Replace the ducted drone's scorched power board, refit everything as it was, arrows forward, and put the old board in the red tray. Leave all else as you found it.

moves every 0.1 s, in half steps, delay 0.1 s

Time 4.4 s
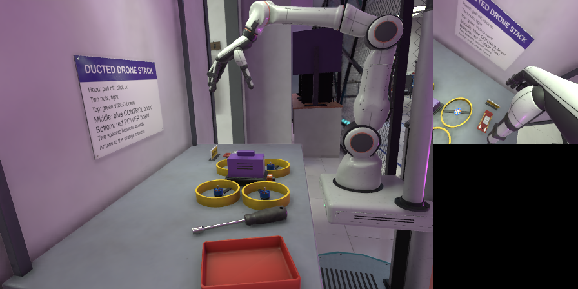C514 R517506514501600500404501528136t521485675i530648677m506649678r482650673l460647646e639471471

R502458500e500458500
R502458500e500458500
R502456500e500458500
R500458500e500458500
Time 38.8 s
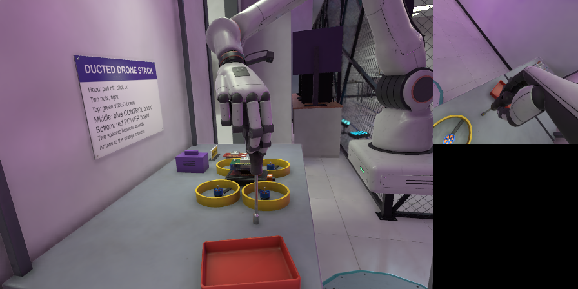C514 R521538392500600500516500401023t522544675i534592678m509585675r485561580l469559573e605435435

R502472502
R502444500
R504420501t503514497i498486496m500498500r500500499
R504402503500502500500
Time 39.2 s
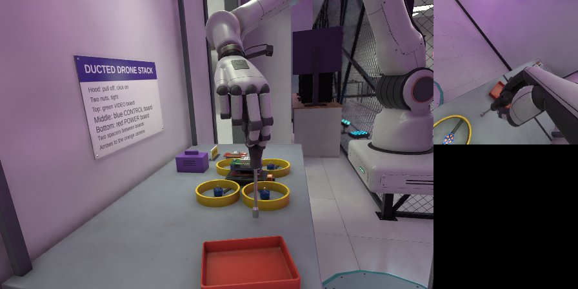C514 R521530392500600500516500401023t522544675i534593679m509585675r485561580l469559573e608434436

R503400507500510498500
R496414518498534498500
R493436531499558496500
R491466541499578496500
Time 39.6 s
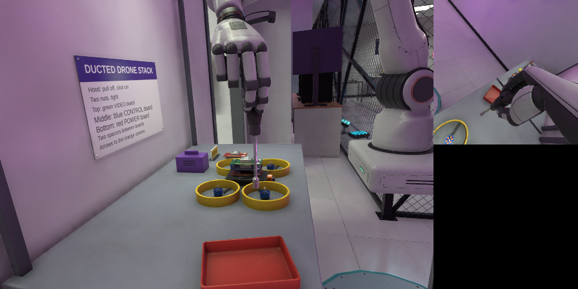C514 R520511394501600499499499400023t522544676i535592679m509584675r485561580l469559572e618431437

R489486545499590496500
R493496543498586498500
R495496542500580500500
R498496538500574500500
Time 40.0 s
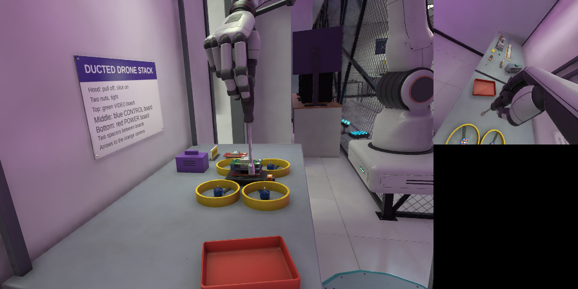C514 R518508403504600497440500420023t522544676i535592679m509584675r485561580l469559572e634428439

R499496533500566502500
R500498529502558502500
R502498529502556500500
R502498529502556500500
